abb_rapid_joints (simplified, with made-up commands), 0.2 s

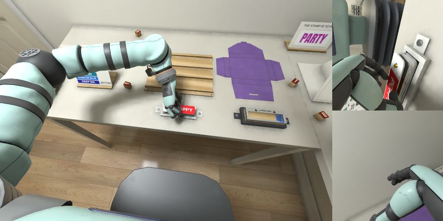R joints 87 85 -38 143 -156 93 -60, 488 -148 352, 58 70 -42, 78 -62 3, 81, tips 13 -10 103, 18 89 104, 3 90 105. L joints 81 42 -71 95 153 -90 -106, 402 1 29, -3 -57 -82, 100 -2 -3, 16, tips 14 -19 90, 15 -58 92, 5 -37 58. Torso joints 166. Base. Camera 183 9 458, 44 9 -90, 13 -99 -3
T_ROB_R: MoveAbsJ [87.2,84.7,-37.5,143.3,-155.8,92.7,-59.8], v10, fine, tool0;
T_ROB_R: g_MoveTo 80.6;
T_ROB_R: Set_thumb [12.6,-10.3,103.3];
T_ROB_R: Set_index [17.8,89.0,104.3];
T_ROB_R: Set_middle [3.4,89.6,105.3];
T_ROB_L: MoveAbsJ [80.6,42.4,-71.3,95.4,153.4,-89.5,-106.3], v10, fine, tool0;
T_ROB_L: g_MoveTo 15.9;
T_ROB_L: Set_thumb [14.4,-18.6,90.4];
T_ROB_L: Set_index [14.6,-57.8,92.0];
T_ROB_L: Set_middle [5.5,-36.6,58.4];
Set_torso [165.8];
Set_base [0.0,0.0,0.0];

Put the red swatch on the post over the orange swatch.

T_ROB_L: MoveAbsJ [79.9,42.1,-71.4,95.1,152.6,-89.3,-106.8], v40, fine, tool0;
T_ROB_L: g_MoveTo 13.6;
T_ROB_L: Set_thumb [14.4,-19.6,89.7];
T_ROB_L: Set_index [14.2,-55.3,91.4];
T_ROB_L: Set_middle [5.5,-36.5,59.0];
Set_base [0.1,0.0,0.0];
